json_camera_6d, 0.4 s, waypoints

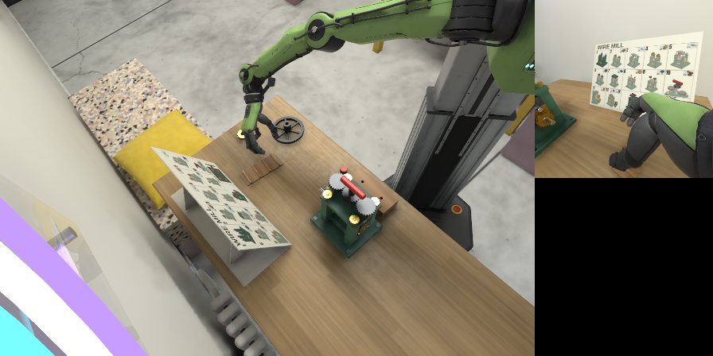R 2 -114 1170, 56 72 41, -65 69 -32, 59, tips 15 10 124, 24 84 125, 6 83 125, -10 40 66. Base. Camera 1071, -11 -49 -86
{"arm": {"position": [0.002, -0.114, 1.170], "rotation": [0.511, 0.088, -0.855, -0.648, 0.693, -0.316], "gripper": 0.059, "thumb": [0.015, 0.010, 0.124], "index": [0.024, 0.084, 0.125], "middle": [0.006, 0.083, 0.125], "ring": [-0.010, 0.040, 0.066]}, "base": [0.000, 0.000, 0.000]}

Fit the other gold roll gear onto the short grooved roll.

{"arm": {"position": [-0.064, -0.181, 1.202], "rotation": [0.747, 0.309, -0.589, -0.587, 0.723, -0.365], "gripper": 0.059, "thumb": [0.015, 0.009, 0.124], "index": [0.024, 0.084, 0.125], "middle": [0.006, 0.084, 0.125], "ring": [-0.010, 0.040, 0.066]}, "base": [0.000, 0.000, -0.001]}
